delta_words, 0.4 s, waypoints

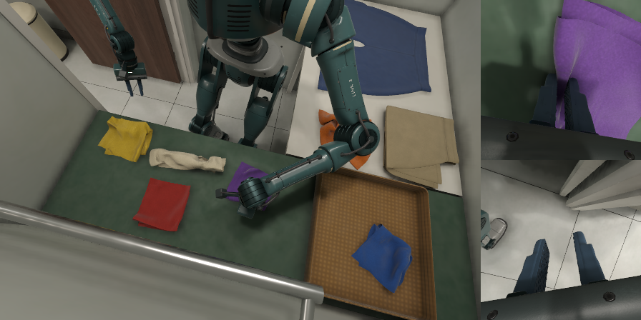R -407 794 603, -9 95 -30, -95 -17 -27, 29. L 60 736 134, 3 100 9, 31 -9 95, 10. Base. Camera 1530, 4 93 36, 100 -5 0

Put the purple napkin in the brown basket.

R right 0 L right 6 up 11 near 13 tipnear 1 ccw 10 tipright 1 close 4 B500500500
